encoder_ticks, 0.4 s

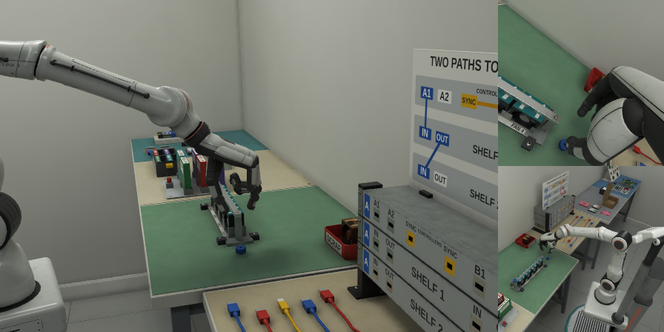R joints 17 -3 117 -1 31 -18, 604 -125 117, 5 -1 -100, 98 -20 5, 25, tips 21 34 176, 21 99 178, 9 62 106, -14 58 92, -31 57 83. Torso joints 407. Base. Camera 120 -1239 530, 41 88 -25, 90 -43 -4
2236,2016,3374,2042,2400,1840,25,21,34,176,21,99,178,9,62,106,-14,58,92,-31,57,83,407,0,0,2048

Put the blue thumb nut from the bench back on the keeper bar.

2274,2054,3427,2168,2305,1734,25,21,34,176,21,99,178,9,62,106,-14,57,94,-30,55,85,407,0,0,2048
